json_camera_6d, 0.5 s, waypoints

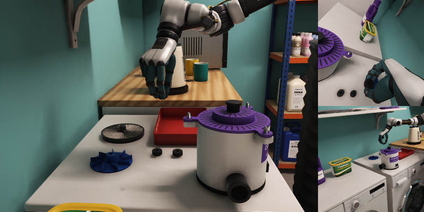R 10 -37 719, 2 96 28, -49 26 -83, 20, tips 15 29 124, 24 63 126, 6 65 125, -10 43 56, -22 42 51. Base. Camera 354, -3 -96 -28
{"arm": {"position": [0.010, -0.037, 0.719], "rotation": [0.869, 0.119, -0.481, -0.495, 0.256, -0.830], "gripper": 0.020, "thumb": [0.015, 0.029, 0.124], "index": [0.024, 0.063, 0.126], "middle": [0.006, 0.065, 0.125], "ring": [-0.010, 0.043, 0.056], "little": [-0.022, 0.042, 0.051]}, "base": [0.000, 0.000, 0.000]}

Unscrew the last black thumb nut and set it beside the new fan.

{"arm": {"position": [-0.014, -0.015, 0.756], "rotation": [0.613, 0.204, -0.763, -0.790, 0.194, -0.582], "gripper": 0.007, "thumb": [0.018, 0.043, 0.120], "index": [0.022, 0.055, 0.123], "middle": [0.006, 0.059, 0.123], "ring": [-0.010, 0.043, 0.056], "little": [-0.021, 0.041, 0.052]}, "base": [0.000, 0.000, 0.000]}
